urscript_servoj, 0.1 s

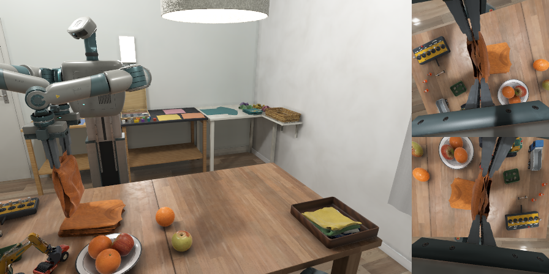R joints 105 31 -110 132 86 -74 108, 455 -112 308, 9 -1 -100, -12 -99 0, 5. L joints 96 -3 -101 75 103 -83 -111, 588 -129 309, -9 2 -100, 13 99 1, 4. Torso joints 812. Base. Camera 1591 149 712, -90 29 -32, 30 95 0
servoj([1.8352, 0.5357, -1.9136, 2.3085, 1.5078, -1.2924, 1.8764]) # right
rq_move(244) # right
servoj([1.6792, -0.0532, -1.7592, 1.3038, 1.8038, -1.4488, -1.9432]) # left
rq_move(247) # left
set_torso([0.812])
set_base([0.000, 0.000, 0.0000])

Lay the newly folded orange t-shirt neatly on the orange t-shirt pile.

servoj([1.8265, 0.5645, -1.9398, 2.3124, 1.4818, -1.2793, 1.8649]) # right
rq_move(247) # right
servoj([1.6601, -0.0837, -1.7646, 1.2639, 1.7902, -1.4397, -1.9526]) # left
rq_move(255) # left
set_base([0.000, 0.000, -0.0003])
